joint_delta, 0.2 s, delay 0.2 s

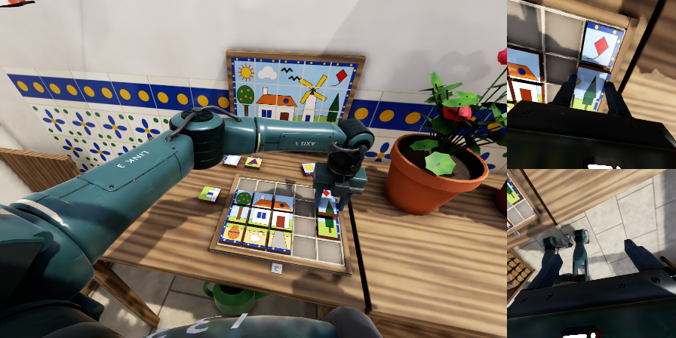R joints -9 118 33 128 -55 89 -132, 303 -286 1081, 0 0 -100, 0 -100 0, 110. L joints 82 4 -93 64 -95 83 71, 524 -17 847, 0 0 -100, 19 -98 0, 51. Torso joints 360. Base. Head 22 41. Camera 107 31 1296, 70 28 -66, 37 -93 0

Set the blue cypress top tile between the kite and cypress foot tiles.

L488497494492493488497491 B500500500
